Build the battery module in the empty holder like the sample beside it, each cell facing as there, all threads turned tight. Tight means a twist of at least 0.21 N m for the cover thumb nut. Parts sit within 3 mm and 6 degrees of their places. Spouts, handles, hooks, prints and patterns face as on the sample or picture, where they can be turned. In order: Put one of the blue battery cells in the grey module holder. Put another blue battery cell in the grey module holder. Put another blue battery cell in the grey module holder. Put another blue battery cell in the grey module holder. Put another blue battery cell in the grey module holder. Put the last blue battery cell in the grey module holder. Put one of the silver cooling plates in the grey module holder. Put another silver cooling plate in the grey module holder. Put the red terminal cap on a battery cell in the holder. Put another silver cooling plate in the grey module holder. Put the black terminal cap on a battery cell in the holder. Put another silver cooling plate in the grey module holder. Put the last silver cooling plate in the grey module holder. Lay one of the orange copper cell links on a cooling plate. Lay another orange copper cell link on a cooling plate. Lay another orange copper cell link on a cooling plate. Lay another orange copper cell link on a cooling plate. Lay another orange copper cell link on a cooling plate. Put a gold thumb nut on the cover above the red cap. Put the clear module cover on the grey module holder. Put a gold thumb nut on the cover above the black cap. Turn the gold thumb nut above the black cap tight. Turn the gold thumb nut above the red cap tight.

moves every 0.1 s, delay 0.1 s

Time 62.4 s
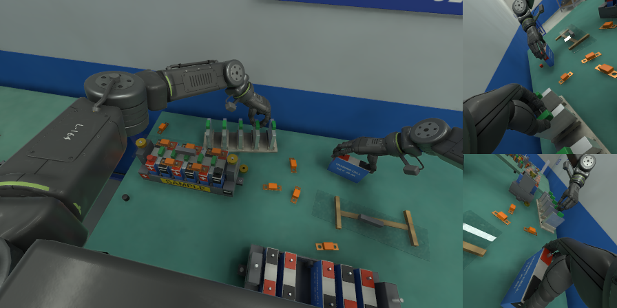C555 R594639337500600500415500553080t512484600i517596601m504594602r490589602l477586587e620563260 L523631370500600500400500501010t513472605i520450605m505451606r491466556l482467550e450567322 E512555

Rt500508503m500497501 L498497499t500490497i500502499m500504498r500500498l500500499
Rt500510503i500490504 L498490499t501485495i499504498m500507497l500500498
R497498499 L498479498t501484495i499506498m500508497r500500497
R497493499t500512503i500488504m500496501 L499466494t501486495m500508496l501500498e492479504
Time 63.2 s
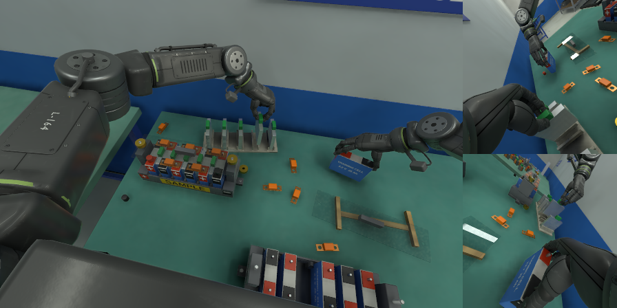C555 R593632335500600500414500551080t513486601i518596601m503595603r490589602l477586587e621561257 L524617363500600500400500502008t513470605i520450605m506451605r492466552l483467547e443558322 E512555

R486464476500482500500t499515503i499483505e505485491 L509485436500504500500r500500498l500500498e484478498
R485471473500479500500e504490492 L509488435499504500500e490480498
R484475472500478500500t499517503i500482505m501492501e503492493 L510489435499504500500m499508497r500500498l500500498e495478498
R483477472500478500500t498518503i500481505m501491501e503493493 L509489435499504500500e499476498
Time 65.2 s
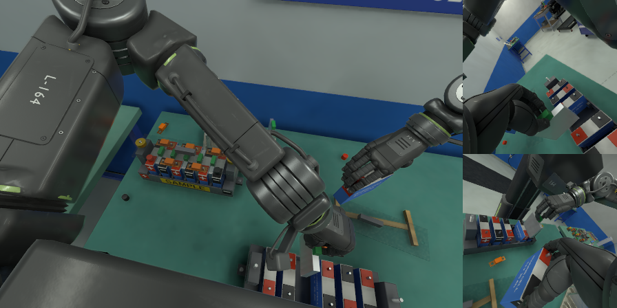C555 R574600302500600500408500461080t513486602i518596601m504595603r490589602l477586587e626546248 L539602270500600500402500520008t513470604i520450605m505451606r491464547l481465543e462532320 E512555

hold
Rt499524504
B497503500
B488511500
B478521500
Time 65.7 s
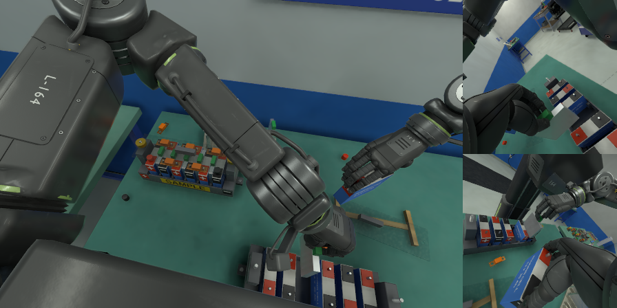C555 R574600302500600500408500461080t513486602i518595601m504594603r490589602l477586587e625546248 L539602270500600500402500520008t513470604i520450605m505451606r491464547l481465543e462532320 E512555

B473526500
L493498495501501499500 B477522500
Rt499523504i498475506 B487512500
hold
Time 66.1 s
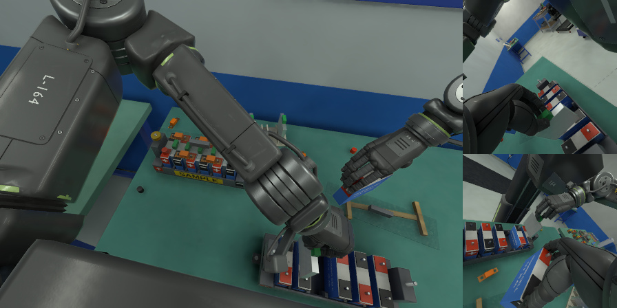C555 R574599302501600500408501461080t513486602i518595601m504594603r490589602l477586587e627546249 L539602270500600500402500521008t513470604i520450605m505451606r491464547l481465543e463532321 E512555

hold
hold
hold
L493497494
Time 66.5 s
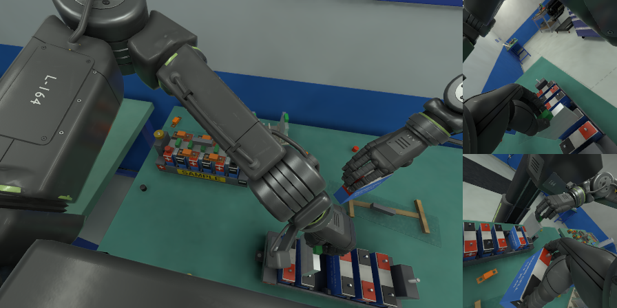C555 R574601302499600499408499461080t513486602i517595601m503594603r490589602l477586587e624546248 L539603270499600500402500521008t513470604i520450605m505451606r491464547l481465543e461532319 E512555

Rt499522504m501487502
R498497498
hold
Lt502487495m499509495
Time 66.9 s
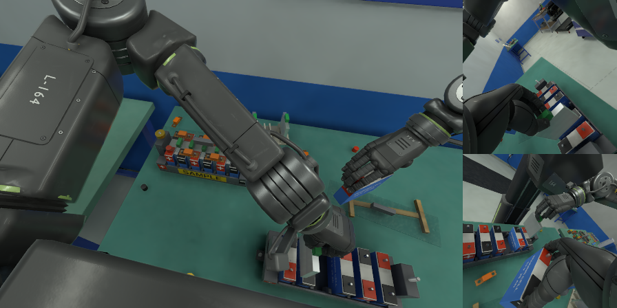C555 R575600302500600500408500461080t513485602i517595601m504594603r490589602l477586587e627546249 L540602270500600501402500521008t513470604i520450605m505451606r491464547l481465543e463532320 E512555

hold
Rt498521504
L497499498m500507497
L497503498500502499500
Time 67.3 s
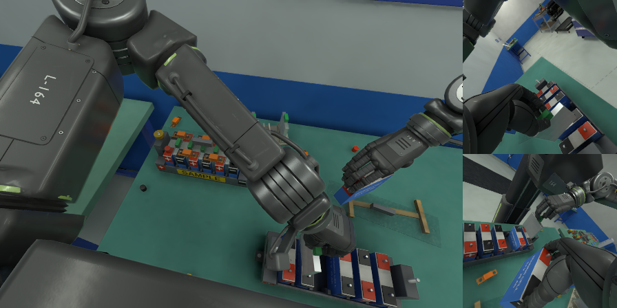C555 R574600302500600500408500461080t513485601i517595601m504594603r490589602l477586587e625546248 L539602270500600500402500521008t514471604i520450605m505452605r491464547l481465543e462532320 E512555

L498508499501504498500
L498512499501506498500
L497513498502506498500
L497513498
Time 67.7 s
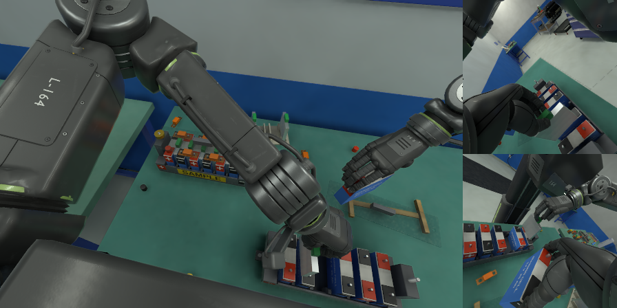C555 R574600302500600500408500461080t512485601i517595601m504594603r490589602l477586587e626546248 L539605270501600501403501525008t514471604i520450605m505452605r491464547l481465543e462535320 E512555

L497514498501502499500t500486496
L498520499
L499529499
Ri500475505 L499536499
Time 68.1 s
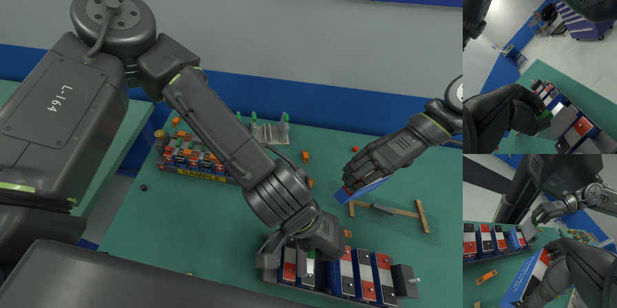C555 R574600302500600500408500461080t512485601i517595601m504594603r490589602l477586587e626546248 L539610269503600502404502529008t514471605i520450605m505452605r491464547l481465543e462540321 E512555

L499539499
L499534499
L498527498
L498519498
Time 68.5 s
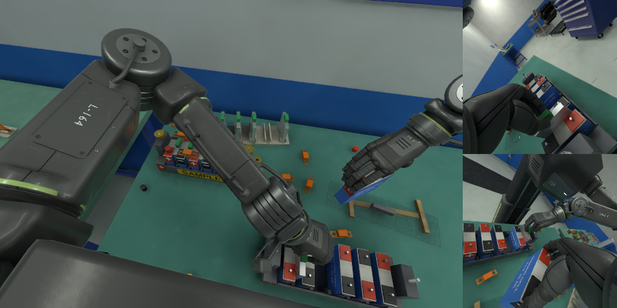C555 R574600302500600500408500461080t512484601i518594601m504593603r490589602l477586587e626546248 L539623269503600502404502529008t514471605i520450605m505451605r491464547l481465543e463552322 E512555

L498514498t500489496i499505498m499506497
L499508499t500496499i500502500m500502499
L499504500t500501500i500499500m500499500
L499501500t500501500i500499500
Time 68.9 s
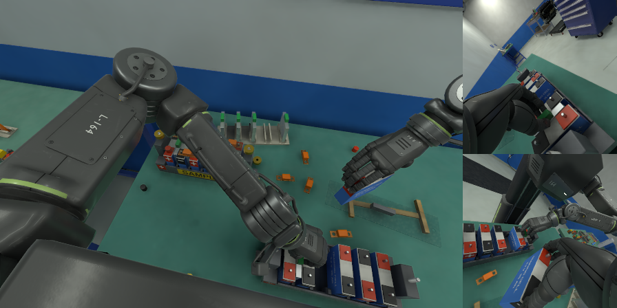C555 R574600302500600500408500461080t512484601i518594601m504593603r490589602l477586587e626546248 L539629269503600502404502529008t514471605i520450605m505451605r491464547l481465543e463558322 E512555

L498499499t500502500i500498500m500498500e502494500
L498494499t500502500i500497500m500498500e502491500
L498486499t500505500i500495500m500494500r500500501l500500501
L497474504t499505500r500501503l501502502
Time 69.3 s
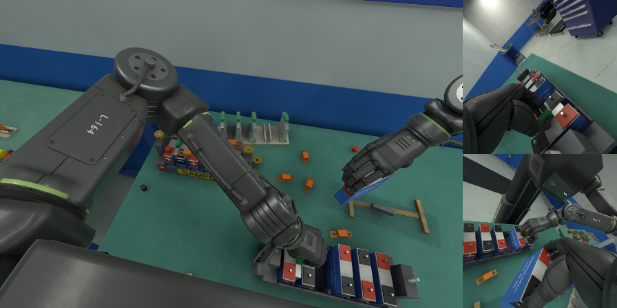C555 R574600302500600500408500461080t512484601i518594601m504593603r490589602l477586587e626546248 L539629269503600502404502529013t514473605i520447605m505449606r491464547l481465543e464557322 E512555

L494465511t499501499i500500501m500499499r501503504l501503503
L488469525500498500500t499502499i500499500m500498499r500501505l500501503
Rt500522504i498476505 L482480539500497500500m500498500l500500502
R497498497500498500500 L477490550499496501500r500501503l500500502
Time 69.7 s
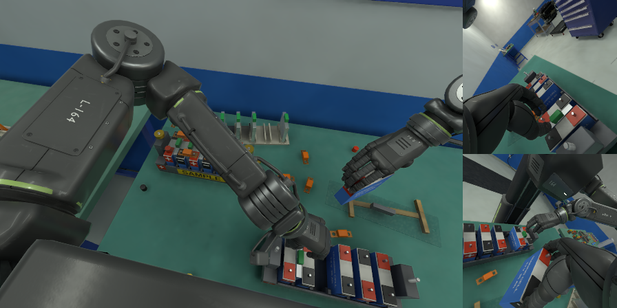C555 R574600302500600500408500461080t512484601i518594601m504593603r490589602l477586587e626546248 L537619273503600502404502528020t513477604i520444606m505445605r492466551l482467546e460547323 E512555

R495499493500495500500e499497502 L474495557499496501500r500500502e466461494
R492500487501490499500e499494502 L473497560499496501500r500500502e474456490
R489501480501486499500e498491503 L473498560500496500500l501500501e483455487
R486502474500482500500e497489505 L474497561501495500500r500500501l501500501e481468489
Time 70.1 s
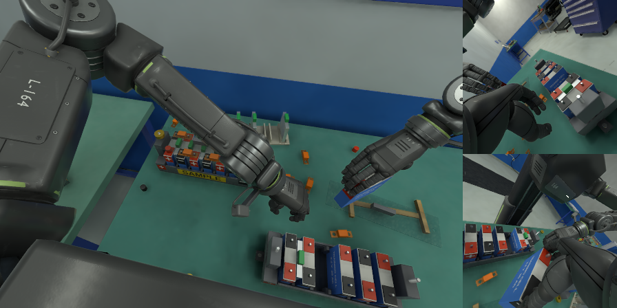C555 R574600300500600500410500456080t513485601i517594601m504593603r490589602l477586587e626545248 L529617292502600501403502524023t513478604i520443605m505443605r491466554l482467548e447534321 E512555

R484503471500479500500e496488507 L475497562501494500500r500500501l500500501e465501496
R482504471500477500500e496488509 L474497562501494500500l500500502e452528500
R482504471500477500500e495491509 L472498560499496501500e451542502
R482503471499477500500e496494510 L470498560499496501500e459538498
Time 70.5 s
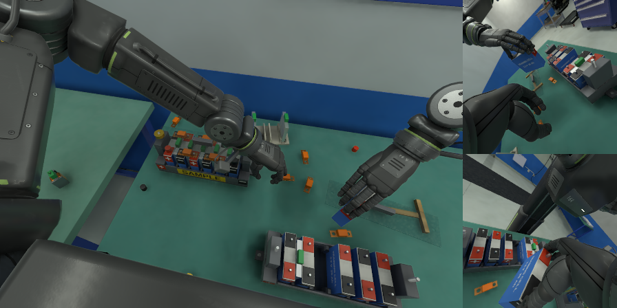C555 R569602292500600501423501436080t514485601i517594601m504593603r490589602l477586587e625541250 L521616314502600502401502517023t513478604i520443605m505443605r491466555l482467549e436530319 E512555

R483503470499477500500t498521504i499474506m500487502e495494511 L472498559500496501500e471532497
R484503469500477500500e493491514 L473499559500496500500e481526496
R484504469500478500500e492489514 L474500559500496500500
R483504470500478500500 L474503559500496500500
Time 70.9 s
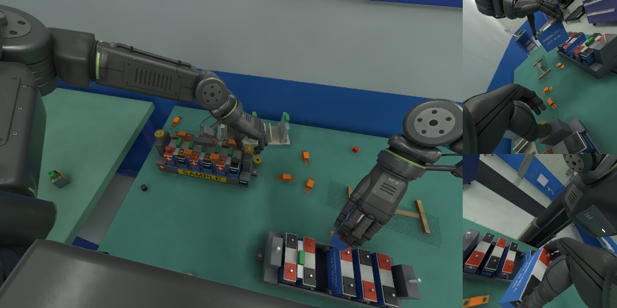C555 R563604281500600501444501417080t514485601i517594601m504593604r490589602l477586587e624539253 L512616335501600500401501512023t513478604i520443605m505443605r491466555l482467550e424542318 E512555

R483505471499478500500 L474506559501495500500
R484512473499479500500t497522503 L475509559501495501500
R486521476499482500500 L475511559501495501500
R491532483500488500500 L477511557501496501500e522521507
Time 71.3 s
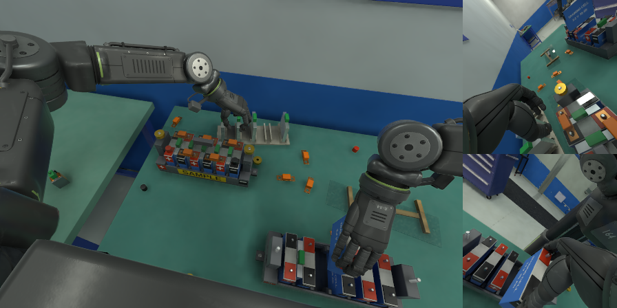C555 R558607271501600501468501405080t513485601i517595601m504593604r490589602l477586587e621537259 L503617357501600500400501507023t513478604i520443605m505443605r491466555l482467550e423550318 E512555

R495539490500493500500e491517520 L478510552501496501500e527517507
R499535496t497521503i500472505m501486501e493515515 L483507540
R500526498 L489504527501498500500
R500513499 L494502514
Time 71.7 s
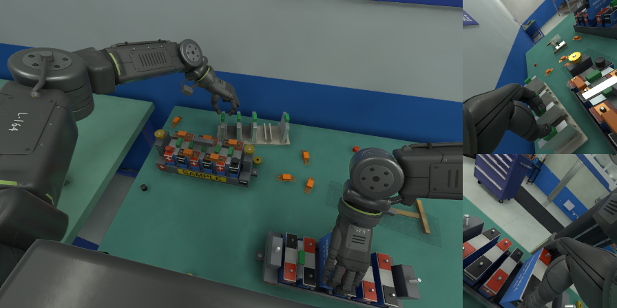C555 R555620267501600500479500402080t513486602i518595601m504594604r490589602l477586587e617543266 L495621375501600499400501502023t513478604i520443605m505443605r491466555l482467550e430557320 E512555

R499505498
hold
hold
hold
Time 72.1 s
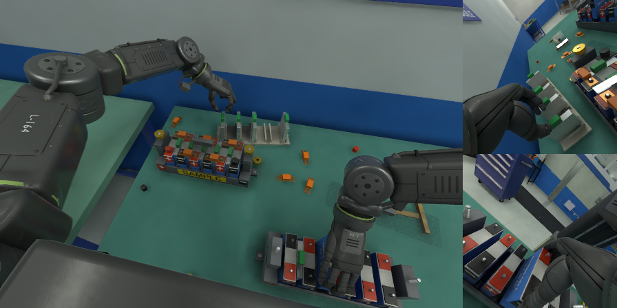C555 R555624267501600500479500402080t513486602i519595601m505594603r490589602l477586587e617545267 L493622379501600500400501501023t513478604i520443605m505443605r491466555l482467550e433558321 E512555

hold
hold
L500499498
L500499498
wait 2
R500498498500501500500t499521504i498472506m500485502 L500503498
R500500497 L500508498500500501500
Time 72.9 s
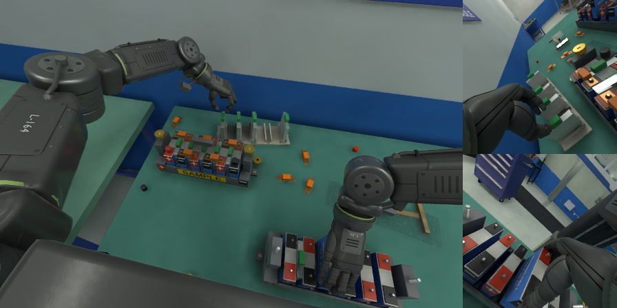C555 R555624267501600500479500402080t513486602i519595601m505594603r490589602l477586587e617545267 L493622379501600500400501501023t513478604i520443605m505443605r491466555l482467550e433558321 E512555

R500505497 L501515498
R499512498 L501519498
R499519499 L500519498
R499523499 L500515498t500498501i500502501m500503500
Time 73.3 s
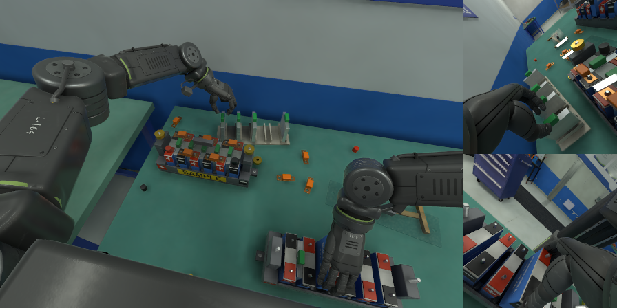C555 R555626267501600500478500402080t512484601i518594602m504593604r490589602l477586587e617546267 L494626379500600500400500501023t513478604i520443605m505443605r491466555l482467550e434561321 E512555

R500521498t499522504i499474505m500488501 L499509498t500496501i500504501m500505500
R500519500t501517504i499480505m500490501 Lt500496500i500505500m500505500
R500510500t500505502i499494502m500497501l500501500 L500501499t500494500i500507500m500506500
R499504500t500499500i500501500m500501500r500501500 Lt500494500i500507500m500506500
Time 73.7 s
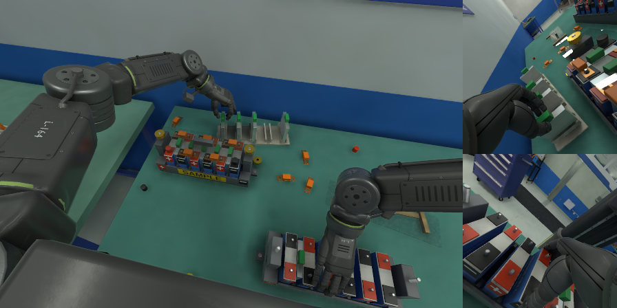C555 R555634266501600500478500402080t513484601i518594602m504593604r490589602l477586587e616551270 L494631379500600500400500501016t513476605i520447606m505447605r491466555l482467550e436564321 E512555

Rt499499499i500501499m500501499r500502500 Lt500495500i500506500m500506500
Rt500499499i500501499m500502499r500503500l500502499 Lt500498499m500502499
Rt499496498i500501499m500502498r500503499l500502499 Lt501492497i499504498m500502498l500500499
R500499499t500495496i500505496m500505496r500507496l500505496 L499499499t501487495i498506497m499504497r500500498l501500498
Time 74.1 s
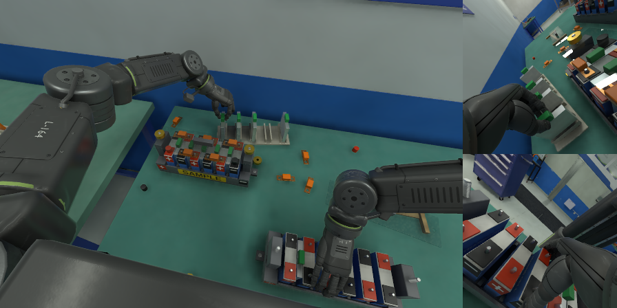C555 R555635267501600500478500402080t513482600i518597600m504596603r490591602l476587586e615551270 L494631379500600500400500501009t513474605i521452606m505452606r491466555l482467550e436564321 E512555

R500493499t499494495i499507494m500507494r500511493l500509493e501493499 L499493498t502484494i498507497m499506497
R500484499500501500500t500497497i499505496m499505497e503489496 L499485498t502485495r500500497l501500498
R501470501500502500500i500501499r500505496e507481490 L501470496l501500498
R503461504500504500500i500499501l500503497e510479484 L503457493r500500498
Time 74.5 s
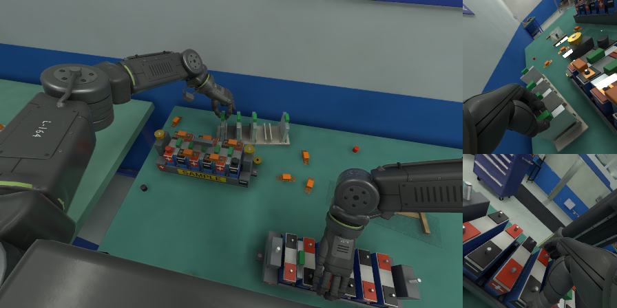C555 R555633266501600500478500402080t512476596i518603595m504602598r490601596l477595581e616550269 L494629379500600500400500501008t513471604i520452606m505451605r492466553l482467548e435563321 E512555

R508467511500510500500l499503497e511484480 L508448485500501500500r500500498l500500498
R512481519499516500500e511493480 L513445476e484464498
R516495525499521500500e510500482 L518447468500502500500t501486496i498508497r500500498l500500498e484465495
R518502528500523500500e509503484 L521451462e488465495
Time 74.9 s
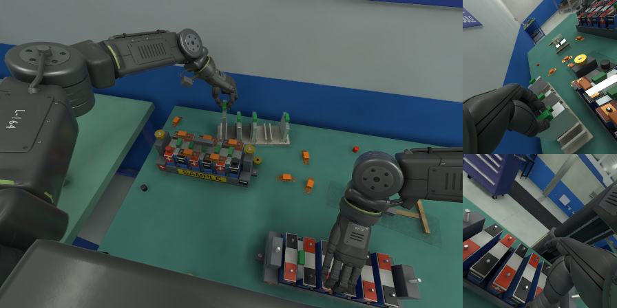C555 R558622270500600500468500405080t512476596i518602596m503603598r490603594l477596579e620544263 L496613375500600500400500502008t513471604i520452606m505451605r492467551l482467546e430552320 E512555

R518505528501523500500e508503486 L524458457499502500500r500500498l500499498e491469494
R518505528501523500500e506504489 L527467451499502500500e495473495
R518505528500523500500 L529477449499503500500e499478496
R518505529500524500500 L529485448r500499499l500499499e502481497
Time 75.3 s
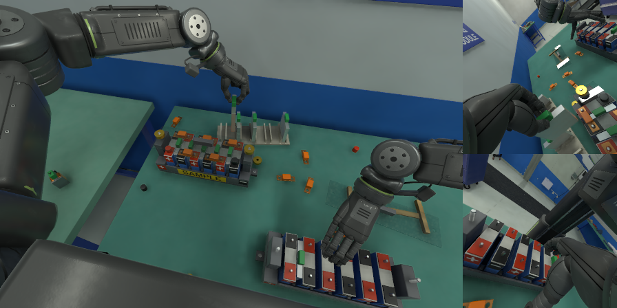C555 R564623280500600500443500418080t512476596i518602596m503603598r490603594l476597579e622545257 L504598361499600500400499504008t512471605i519452606m505451605r492467549l482466544e425540318 E512555

R517506528500524499500 L530492447499503499500e507484499
R517506529501523499500 L531497445499503499500e512483500
R517506528501523499500 L532499443499503499500
R518506528501523500500e503512495 L532500442500503500500i499508497r500499499
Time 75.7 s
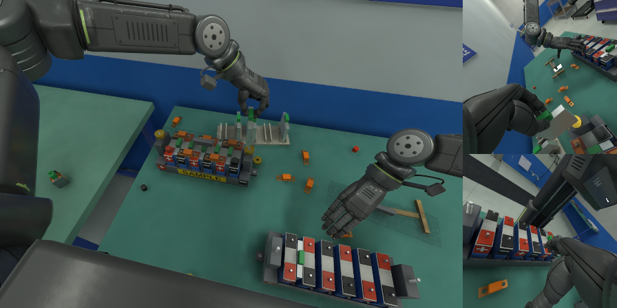C555 R570625291500600499422499437080t512476596i518602596m503603598r490603594l476597579e624547255 L515595343499600500400499507008t512471605i519452606m505451605r492466548l482465543e426534317 E512555

R518506528501523500500 L532501442500503500500
R518506528501523500500 L532502442500503500500
R517506529501523500500 L532502442499503499500
R517506529500524499500 L532502443499503499500e543473494
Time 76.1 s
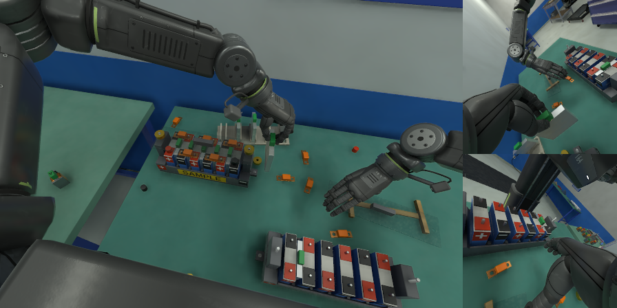C555 R576628301500600500408499461080t512476596i518602596m503603598r490603594l476597579e624551254 L526596324499600501401499511008t512471605i520452606m505451605r492465547l482465543e435526317 E512555

R516506529500524499500 L531502443499503499500
R517506528501523499500 L531502443500503500500e553470485
R517506528501523500500 L531502442500503500500e551480487
R517506528501523500500 L531503442500503500500e547494492
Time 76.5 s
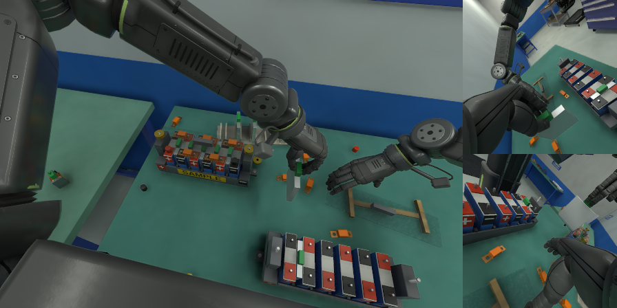C555 R583630312500600499401500489080t512476596i518602596m503603598r490603594l476597579e624552254 L538596304499600500401499514008t512471605i520452606m505451605r492465547l482465543e451514313 E512555

R516506529501523500500e497509506 L531503442499503499500e541511500
R516506529501523499500 L531502443499503499500e539519502
R515507529500523499500 L530502444e539525502
R516506528500524499500 L529503447500502499500e539533503
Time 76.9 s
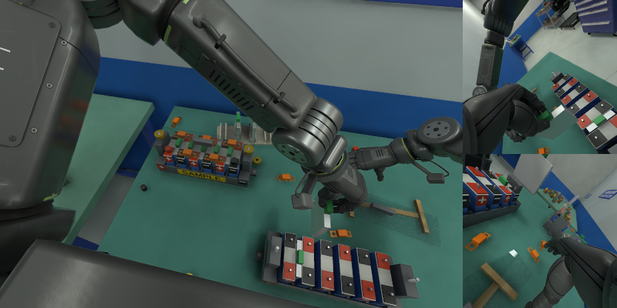C555 R589633322500600500401500517080t512476596i518602596m503603598r490603594l476597579e623555256 L549598284499600500402499518008t512471605i520452606m505451605r492465547l482465543e467515312 E512555

R516506528501524500500 L525512454500502499500e535545507
R516506528501523500500 L519520464e529553509
R516506529501523500500 L511523478e517551510
R516506529500523499500 L504520489e508542508
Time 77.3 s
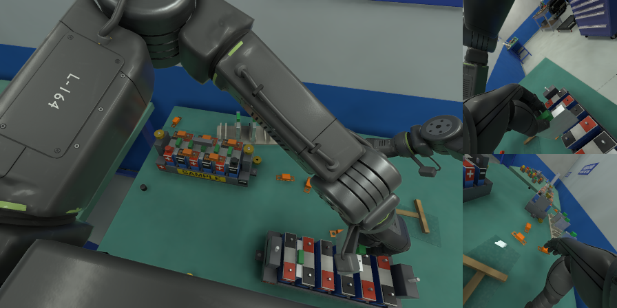C555 R595635333499600499411499545080t512476596i518602596m503603598r490603594l476597579e621557260 L559601268499600500402499521008t512471605i520452606m505451605r492465547l482465543e479528313 E512555

R516506529501524499500e493510512 L499512497e501527506
R515506529501524499500e492511512
R516506528501523499500
R516506528500523499500
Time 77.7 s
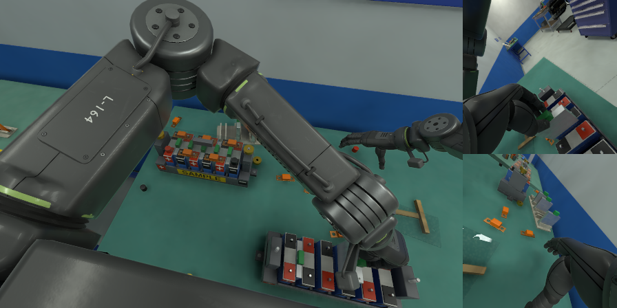C555 R601637341499600499424500565080t512476596i518602596m503603598r490603594l476597579e619560263 L560607265500600500402500521008t512472605i520452606m505451605r492465547l482465543e481539315 E512555

R516506529500523500500
R515506529500523500500
R514505528501522499500
R513505525501520499500
